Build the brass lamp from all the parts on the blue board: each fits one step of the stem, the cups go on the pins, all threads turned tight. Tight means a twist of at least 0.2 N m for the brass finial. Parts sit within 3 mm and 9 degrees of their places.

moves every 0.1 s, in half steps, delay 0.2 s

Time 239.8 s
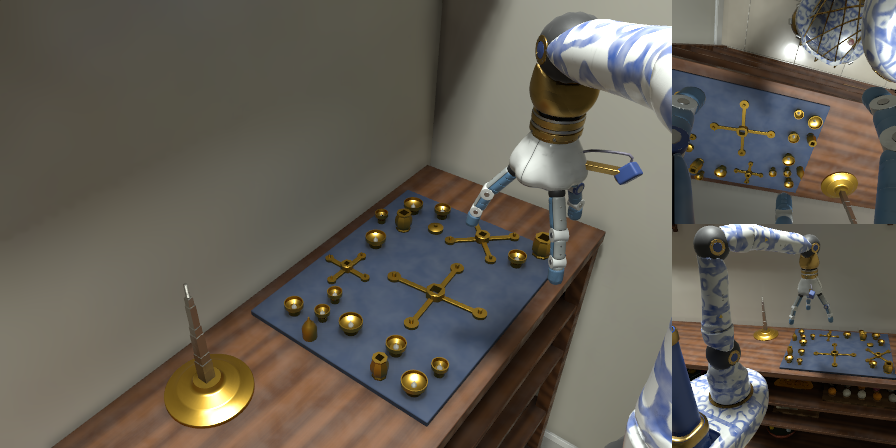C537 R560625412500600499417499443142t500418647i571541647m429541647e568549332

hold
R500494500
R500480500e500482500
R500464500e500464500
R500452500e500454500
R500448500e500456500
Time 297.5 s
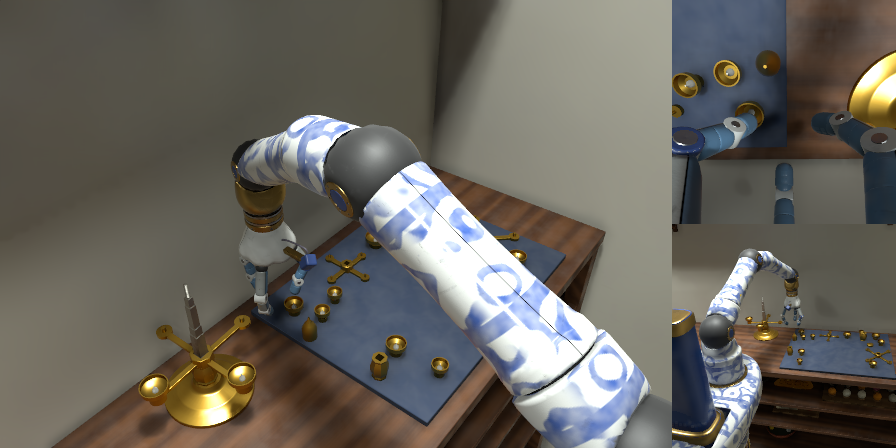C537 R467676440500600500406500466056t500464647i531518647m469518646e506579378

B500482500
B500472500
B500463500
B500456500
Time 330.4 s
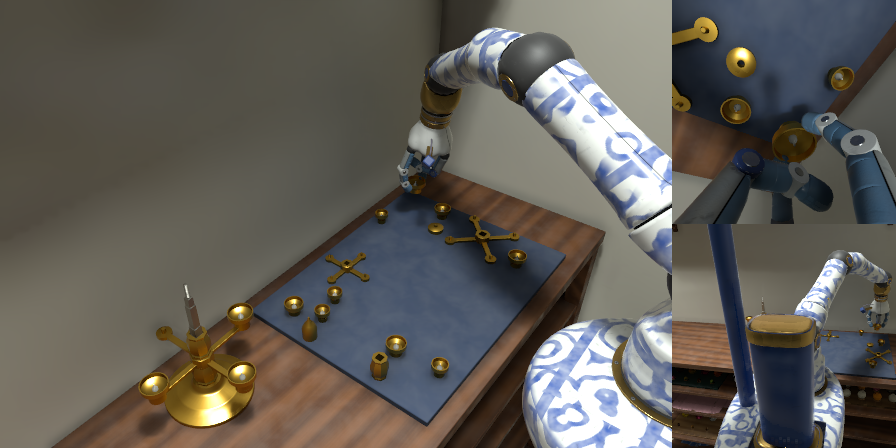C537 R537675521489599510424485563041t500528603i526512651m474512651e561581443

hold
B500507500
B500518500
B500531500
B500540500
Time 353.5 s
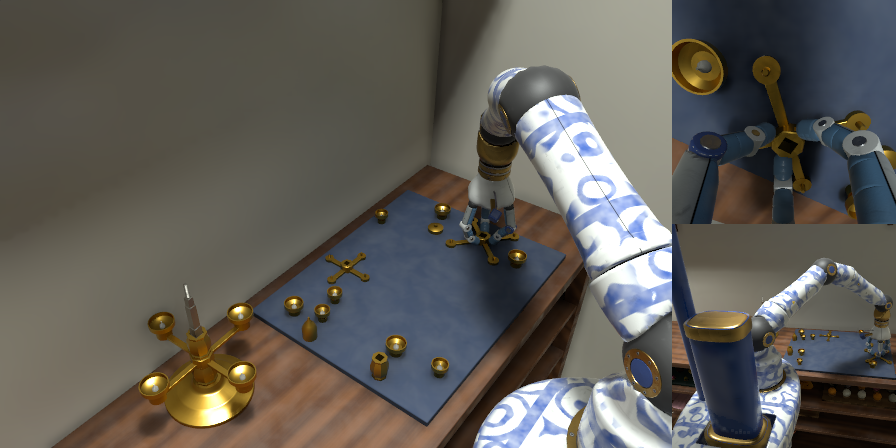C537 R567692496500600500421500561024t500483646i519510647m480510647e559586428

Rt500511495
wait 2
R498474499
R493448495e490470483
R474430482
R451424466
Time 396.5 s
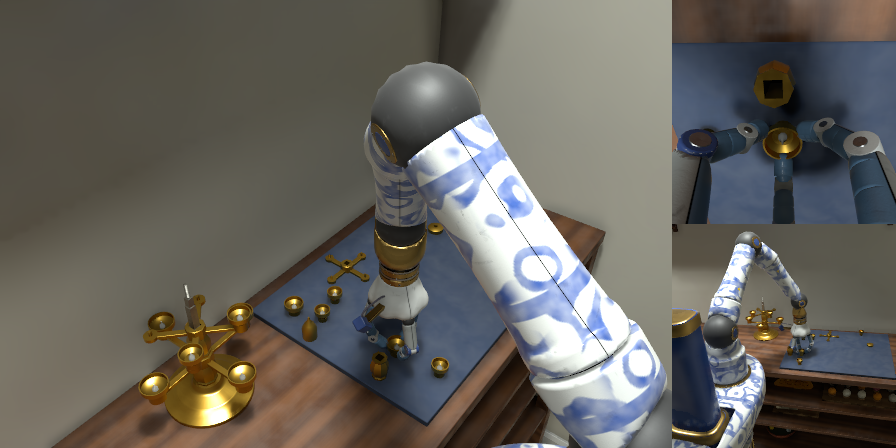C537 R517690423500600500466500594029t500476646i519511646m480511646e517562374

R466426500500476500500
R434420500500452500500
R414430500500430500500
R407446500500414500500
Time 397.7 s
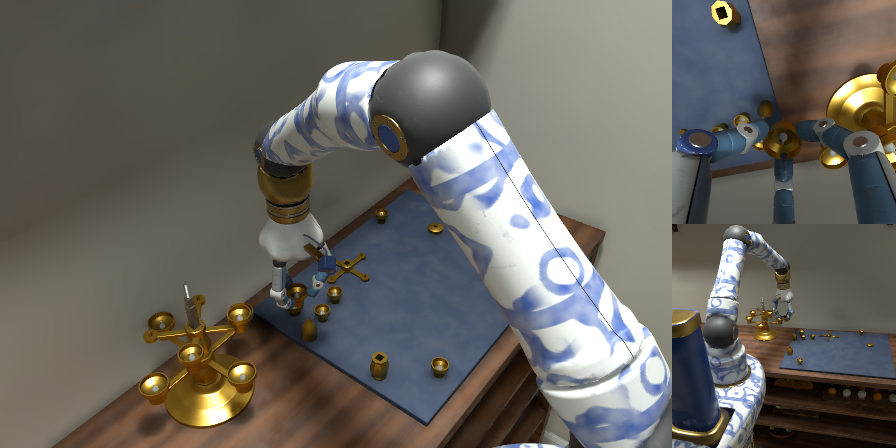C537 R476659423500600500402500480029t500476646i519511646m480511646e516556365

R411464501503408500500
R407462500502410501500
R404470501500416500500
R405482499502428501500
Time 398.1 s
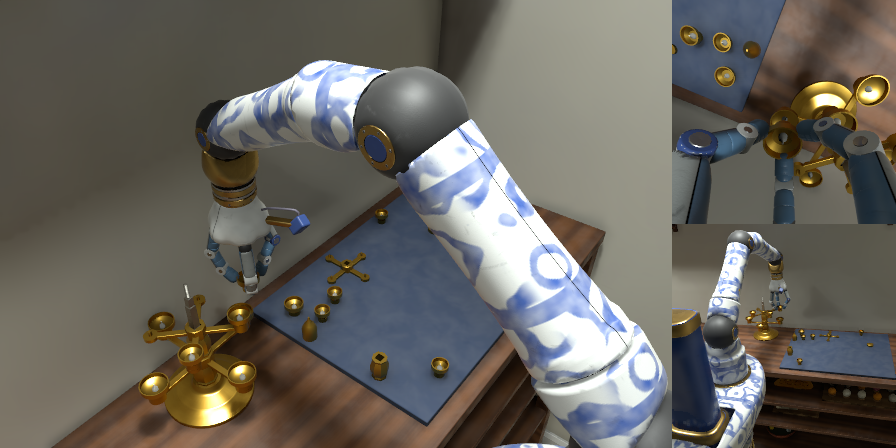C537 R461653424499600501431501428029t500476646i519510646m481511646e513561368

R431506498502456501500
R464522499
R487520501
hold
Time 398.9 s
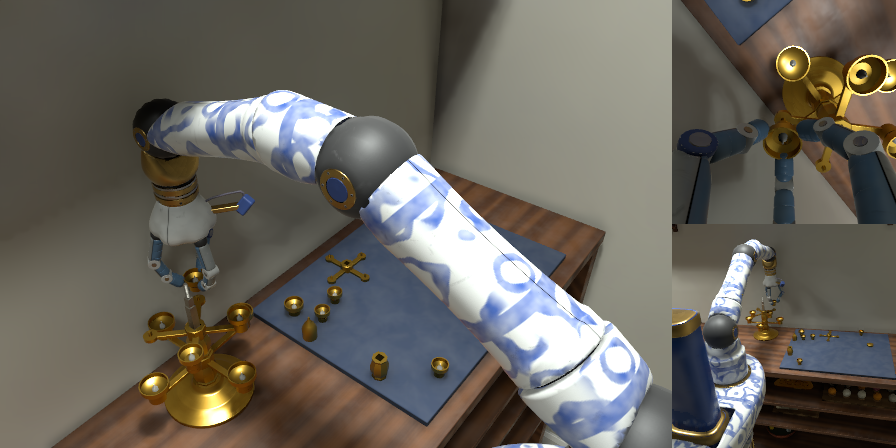C537 R441652424498600501475501403029t500476646i519510646m481511646e504574373

R498508499
R498510499
R498510499
R500510500
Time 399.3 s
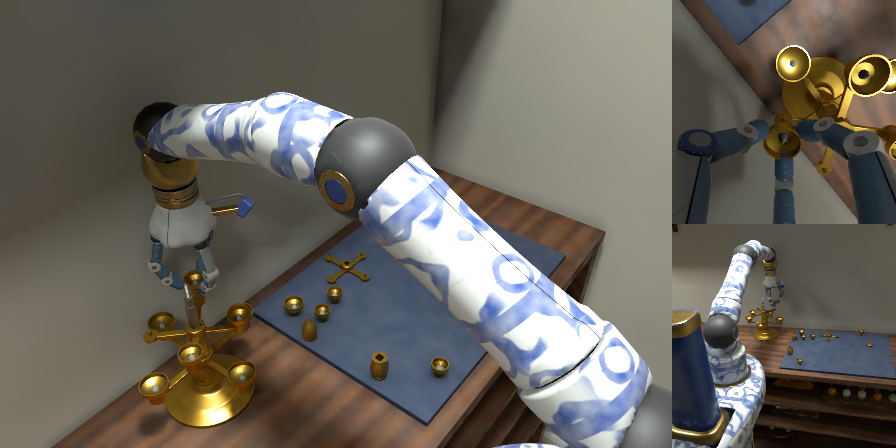C537 R440653424499600501475501403029t500476646i519510646m481511646e504575373

R500508500
R500508500
R498508499
R500510500
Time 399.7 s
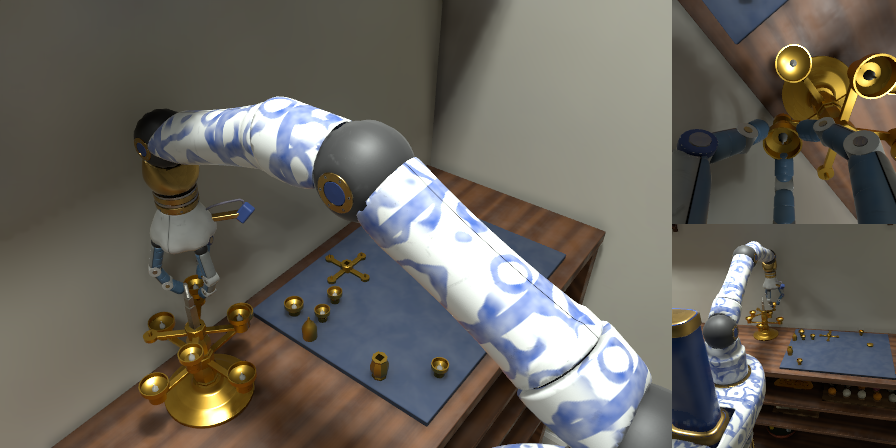C537 R440656424499600501475501403029t500476646i519510646m481511646e503576373

R500510500
R500510500
R500506500
hold
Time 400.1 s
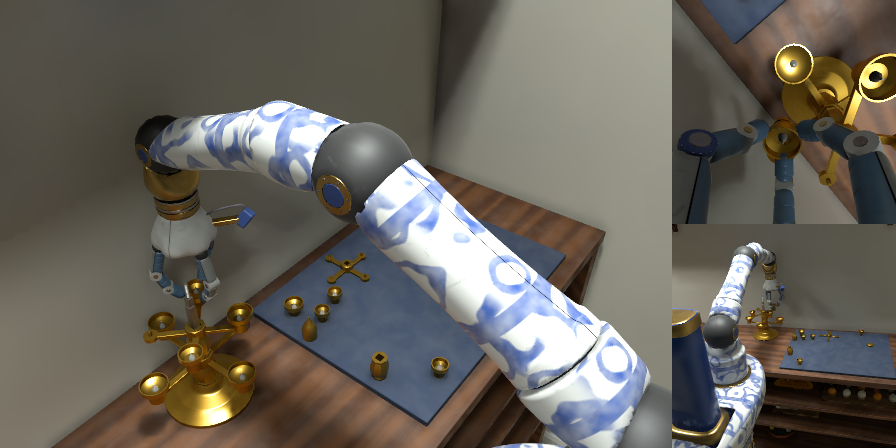C537 R440658424499600501475501403029t500476646i519510646m481511646e503576374

hold
R500502500t500505498i493496497m507497497
Rt500499500i499500500m501500500
Ri501500500m499500500
Rt500499500i501501500m499501500
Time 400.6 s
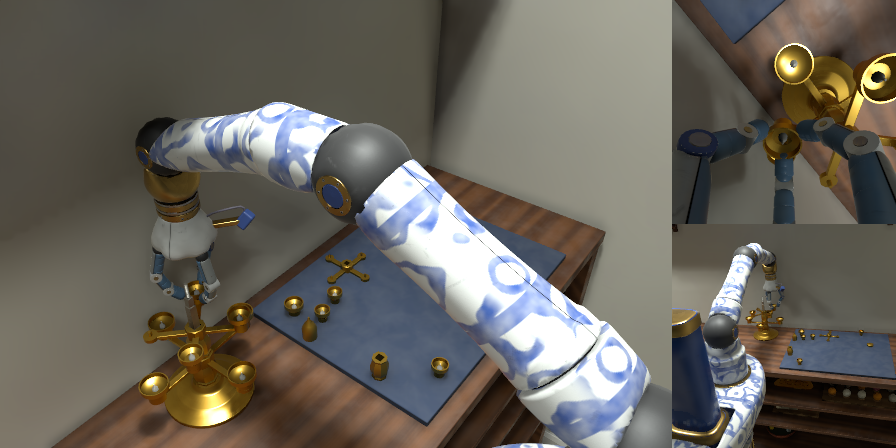C537 R440658424498600501475501403029t500476646i519510646m481511646e503577374

Rt500498500i502501500m498501500
Rt500498500i502501500m498501500
Rt500498500i502501500m498501500
Ri503502500m498501500
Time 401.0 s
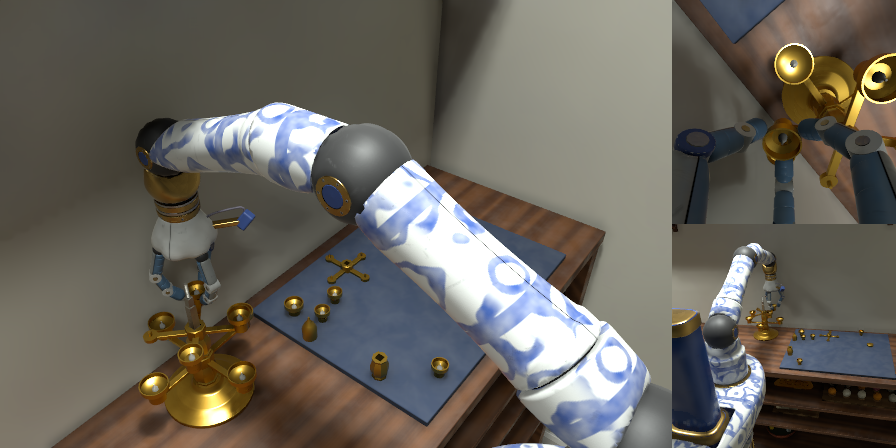C537 R440659424498600501475501403034t500474646i521511646m479512646e503577374

hold
hold
Ri501501500
hold
hold
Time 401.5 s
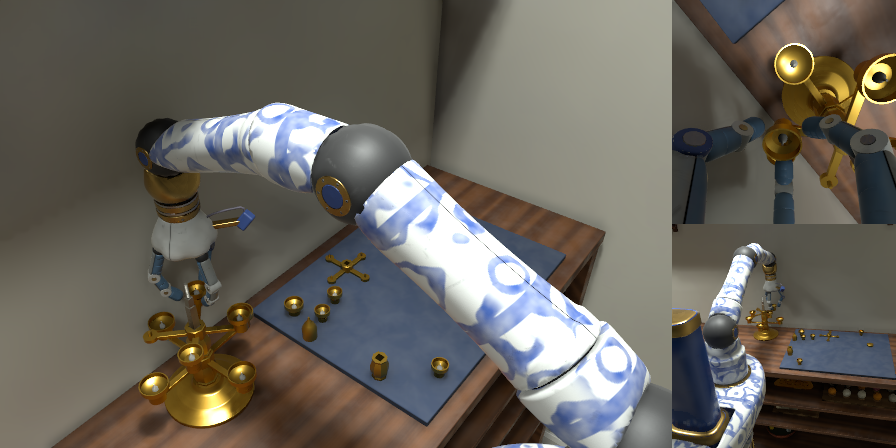C537 R440659424498600501475501403039t500472646i524514647m476514646e503577374

R502474501t500496500i504503500m496503500
R507454505
R526458518500508500500i503502500m496502500
R549484535500520500500e519480504
R571516552498546499500t500499500
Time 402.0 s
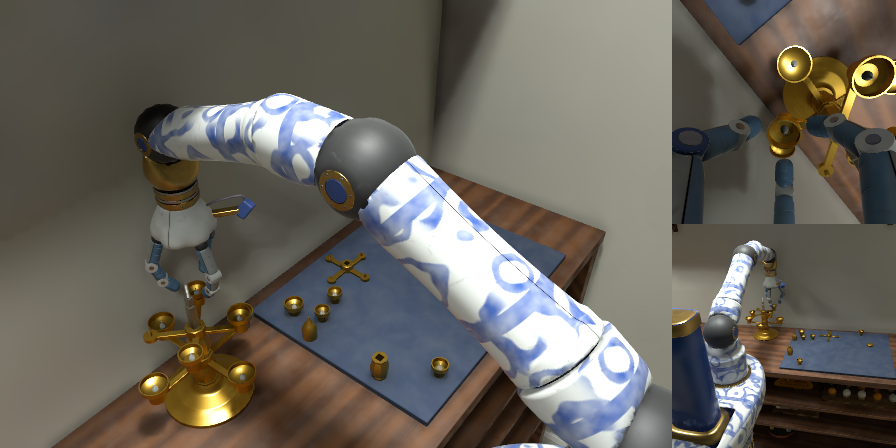C537 R441653424498600502474501403047t500469646i527516647m473516646e504575373

R584542562497570500500
R590558566497584500500
R590562563498588499500
R580566557498580499500
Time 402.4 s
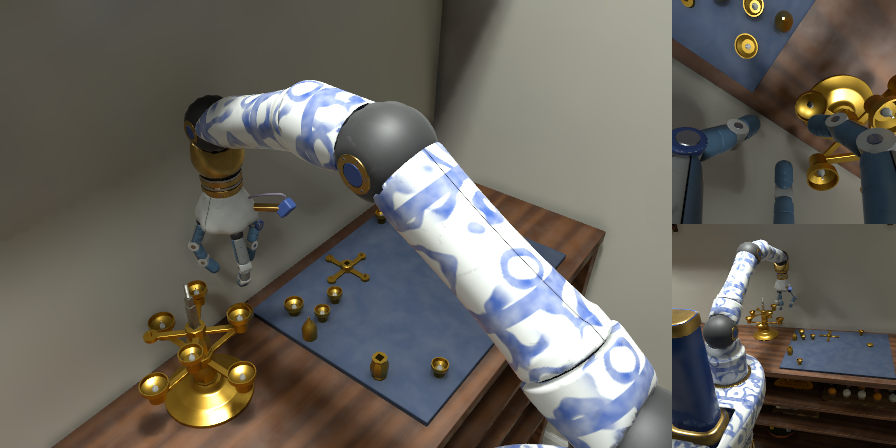C537 R456658436499600501439500420049t500468646i528516647m472516646e509572376

R569570548500566500500
R546562532500540500500
R521548515501516498500
R507526505
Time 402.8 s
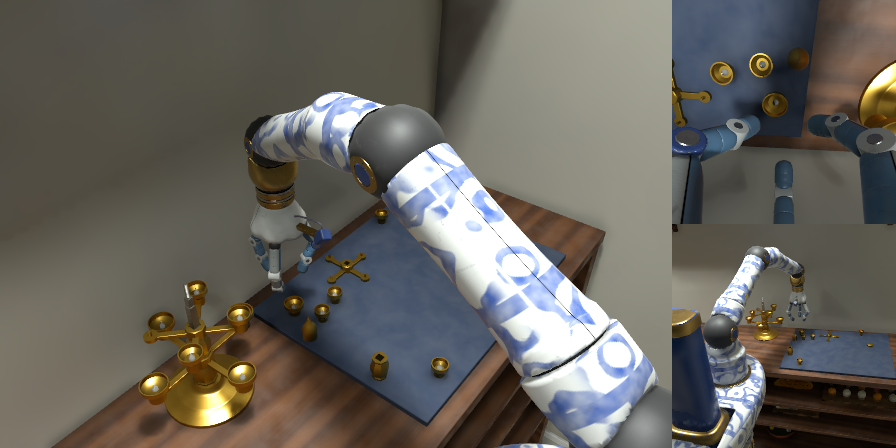C537 R471670446499600500409499459049t500467646i528516647m472516646e512576383

hold
hold
hold
hold
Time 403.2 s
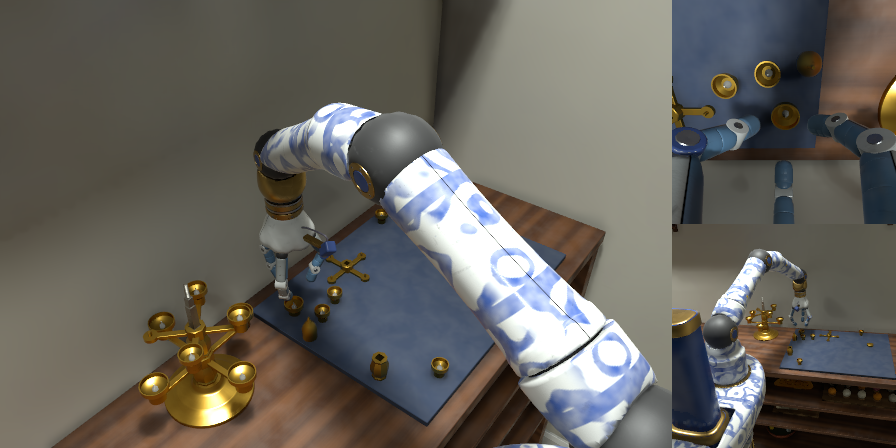C537 R474677448500600500406500466049t500467646i528516647m472516646e512579385

hold
R498500499
hold
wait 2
R501518498
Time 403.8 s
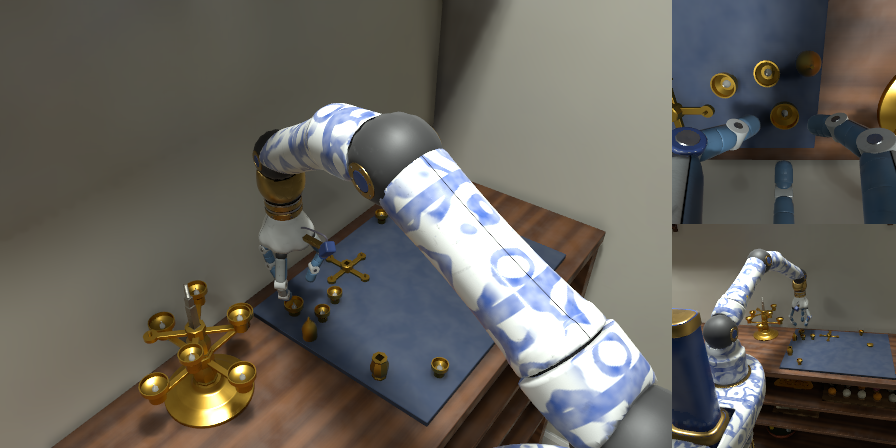C537 R474677448500600500406500466049t500467646i528516647m472516646e512579385

R503538500499500502500
R503548500
R500544500
R498536499
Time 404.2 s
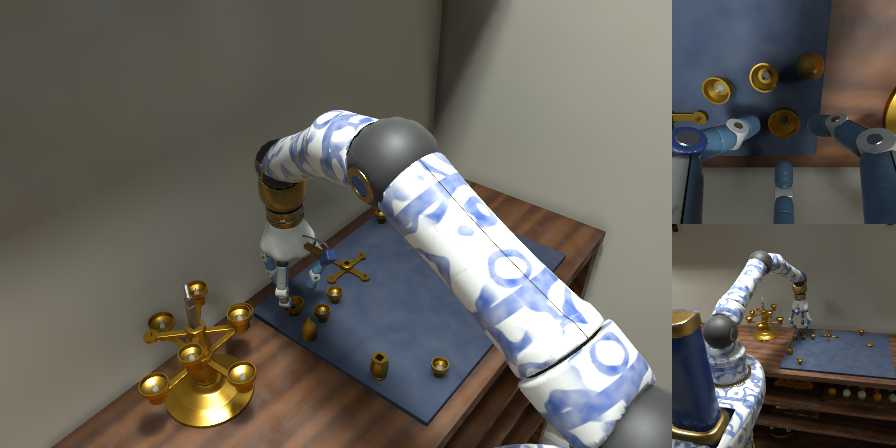C537 R474682448500600500406500466049t500467646i528516647m472516646e511581386

R500528500
R502516501
hold
hold
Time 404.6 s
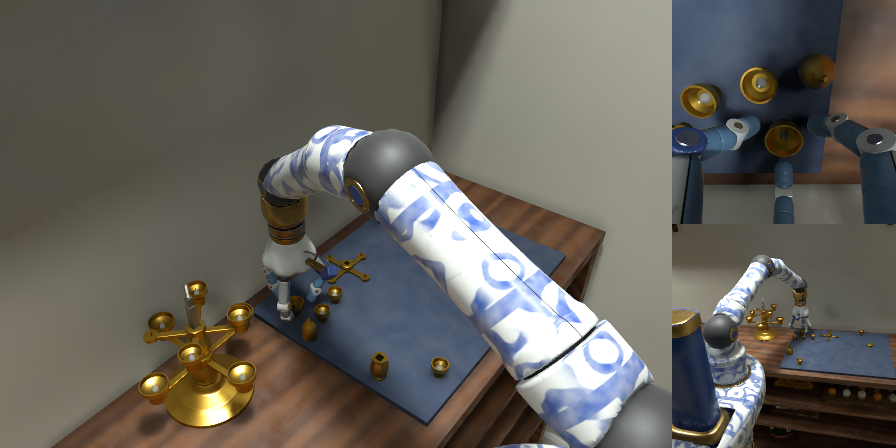C537 R474689448500600500406500466049t500467646i528516647m472516646e510586388

Rt500502500i498499500m502499500
Rt500505500i496497500m504498500
hold
Rt500505500i496497500m504498500
Rt500505500i495498500m504498500
Ri495498500m504498500
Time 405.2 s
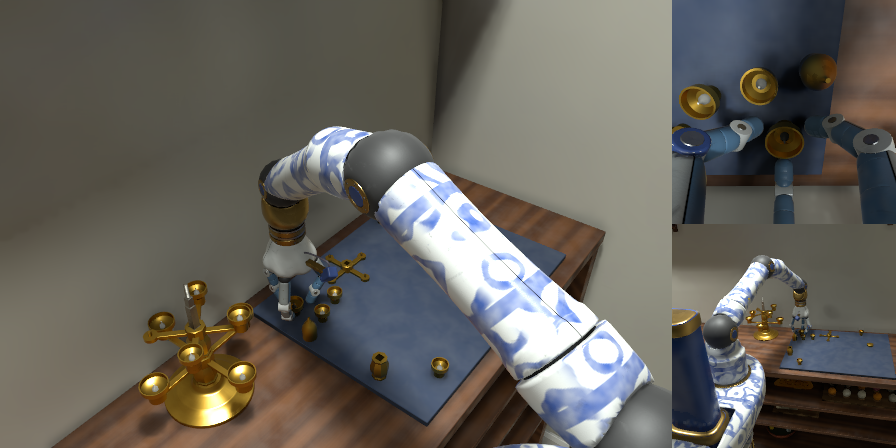C537 R474689448500600500406499466042t500471646i525514647m475515646e510586388

Rt500505500i495498500m504498500
Rt500504500i496497500m504498500
Rt500501500i499499500m501500500
Rt500504498i494496497m505497498
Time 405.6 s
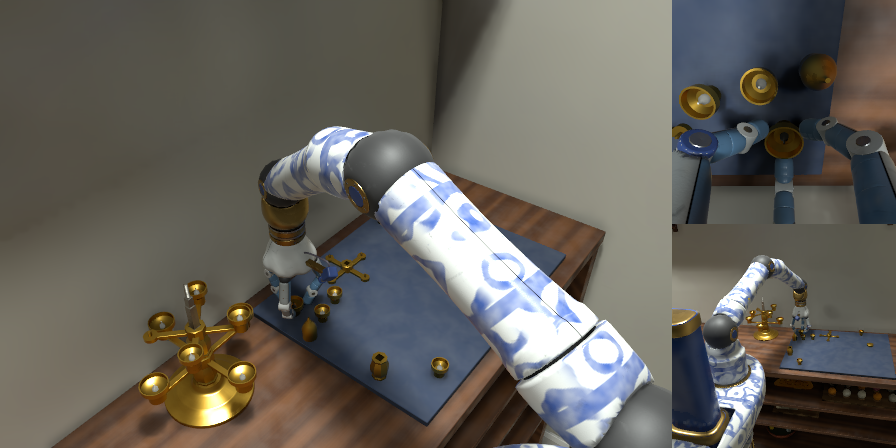C537 R474689448500600500406499466032t500477647i520512647m479512647e510586388

Rt500508496i489493494m510494495
Rt500511495i485491492m514492493
hold
Ri487492494
Rt500508497i489494495m511494495
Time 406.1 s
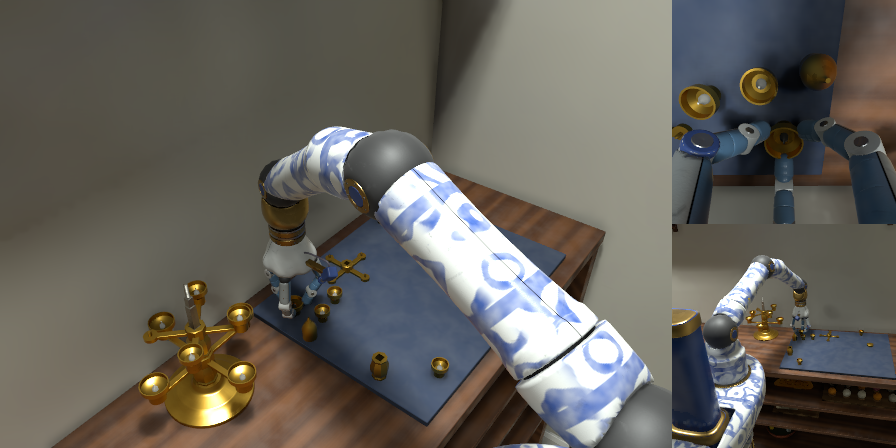C537 R474689448500600500406499466029t500478646i519511646m480512646e510586388

Rt500506497i491495496m509495496
hold
R500496500
R501476498t500507498
R501452496
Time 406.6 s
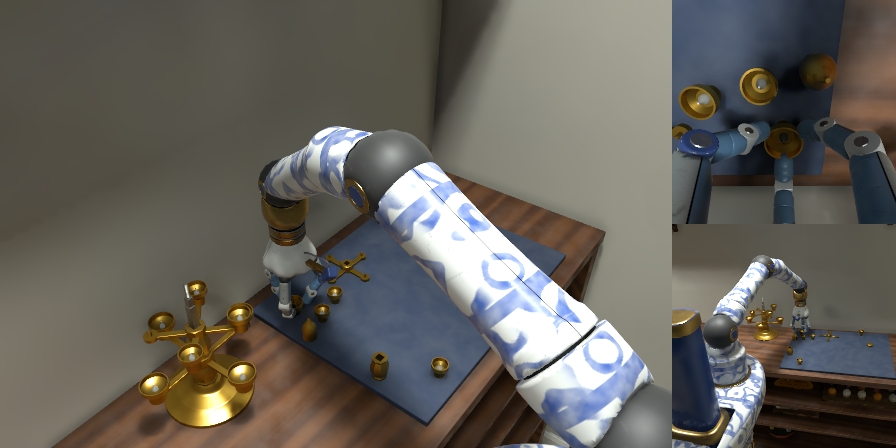C537 R474689448500600500406499466029t500477646i519511646m480511646e510586388

R501424481500504500500e504448471
R504406463500508500500e505428455
R508396444500512500500
R510396431498514499500t500509496i489494495m511494495
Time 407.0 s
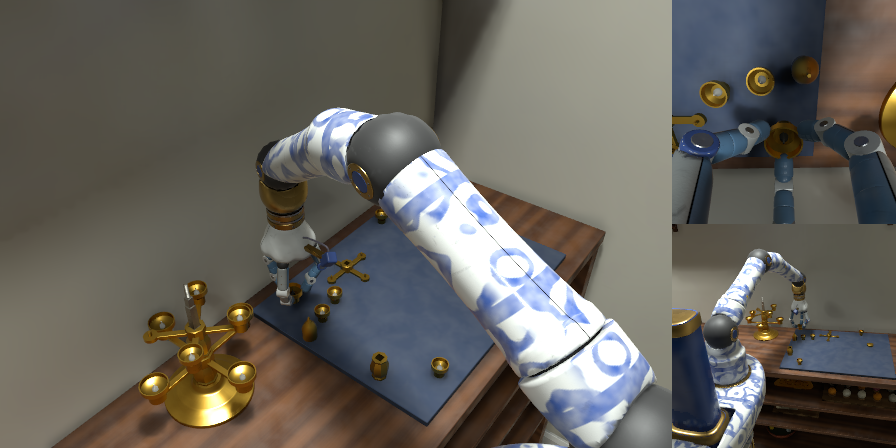C537 R474678445499600500405499468029t500477646i519511646m480511646e511579385

R511398422498518499500t500510496i487493494m512493495
R510400419498520499500m513493494
R512400418498522499500
R509400418500522497500
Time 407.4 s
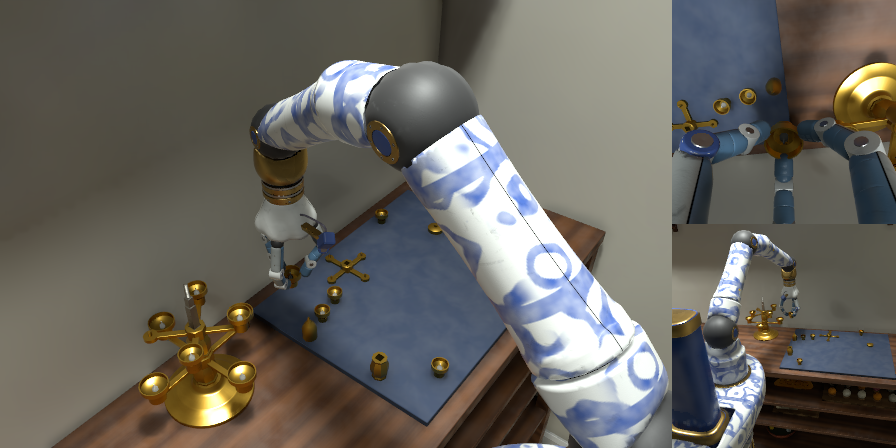C537 R476656431499600501402499479029t500478646i519511646m480511646e516561371

R494404422500522497500
R473412427498522499500
R438432442498522499500
R408452457498522499500
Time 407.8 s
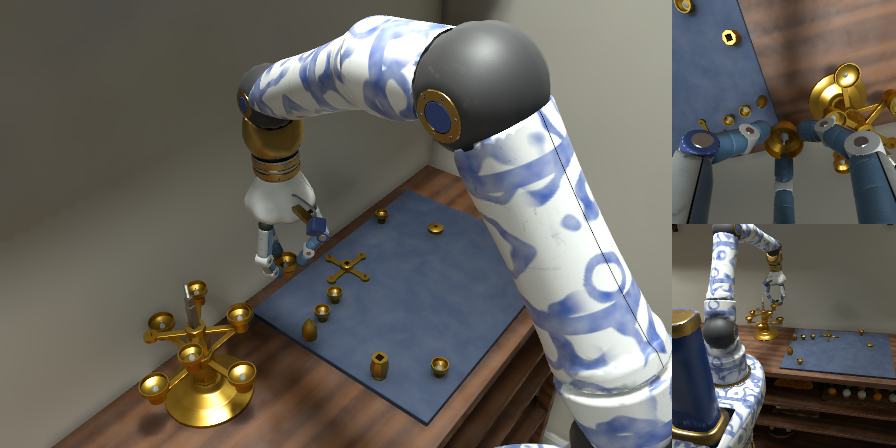C537 R476636414500600502400500494029t500478646i519511646m480511646e524547355

R384476474498522499500
R374492487498522499500
R371504495500520500500
R373514496499518502500
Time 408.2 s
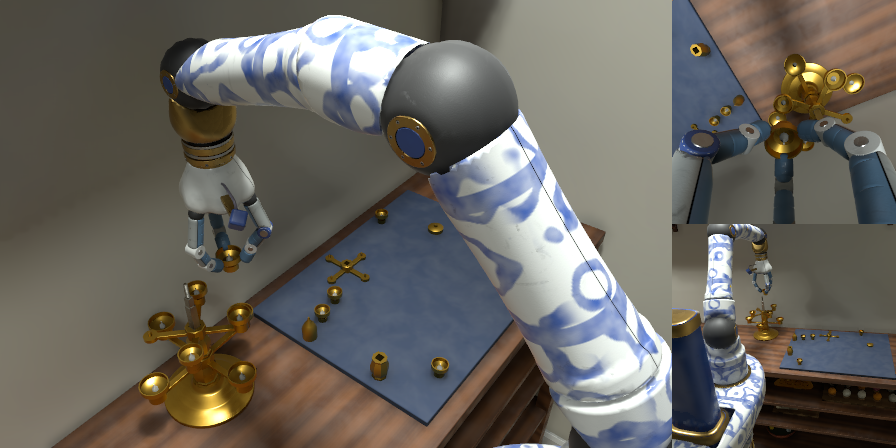C537 R456627406501600501401501510029t500478646i519511646m480511646e518549351

R390542496500516503500
R412572497500514503500
R441590497
R466596500500504503500
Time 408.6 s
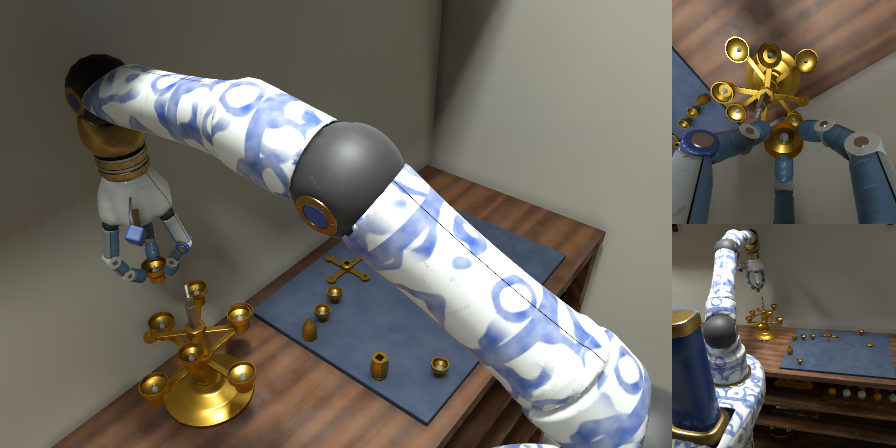C537 R432632405502600501403501523029t500478646i519511646m480512646e500568358

R486578500
R496554499
R500526500
R499508502
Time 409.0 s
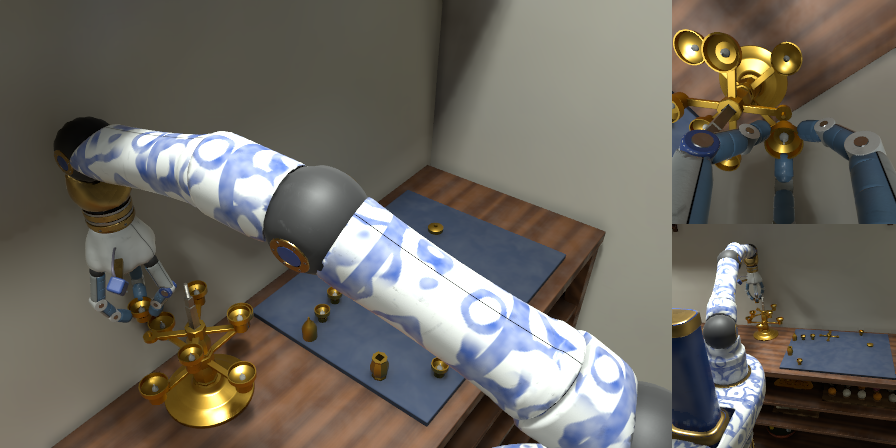C537 R425650405501600501403501526029t500478646i519511646m480512646e493579360

R500500500t500508496i489494495m510494495
Rt500507497i491495496m508495496
hold
hold
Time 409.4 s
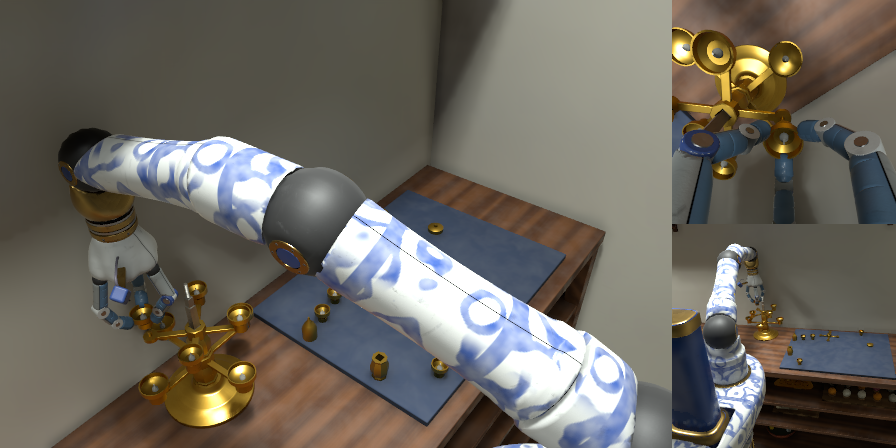C537 R425652405500600501403500526029t500478646i519511646m480511646e492580360

R502504501
R502508501
R502510501
R502510501
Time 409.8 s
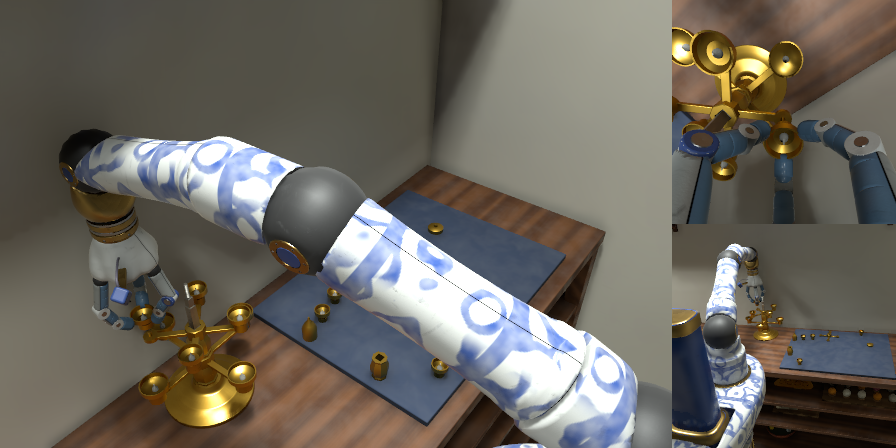C537 R426653405500600501403500526029t500478646i519511646m480511646e492580360

R502512501
R503512500
R503510500
R500510500e495504494
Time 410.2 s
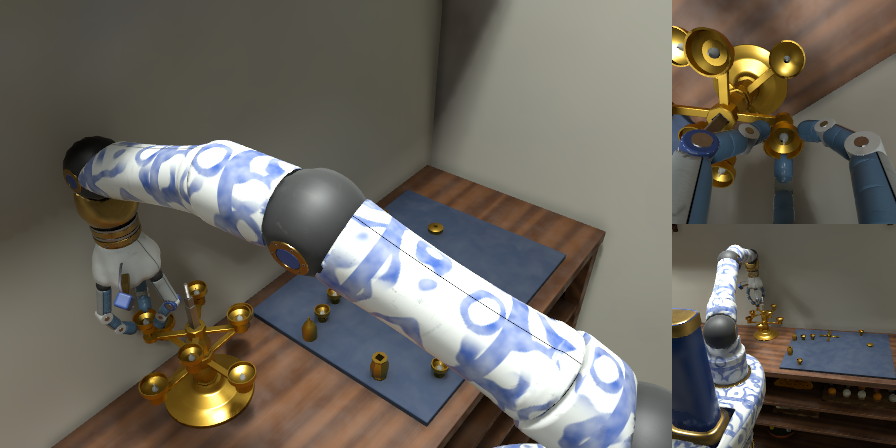C537 R426655405500600501403500526029t500478646i519511646m480511646e492580360

R500510500
R500510500
hold
hold
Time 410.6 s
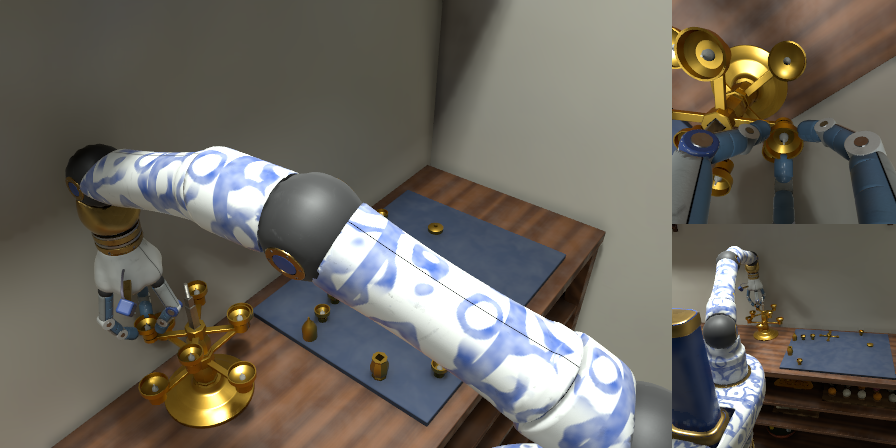C537 R426658405500600501403500526029t500478646i519511646m480511646e492581359

hold
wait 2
R502502501
hold
hold
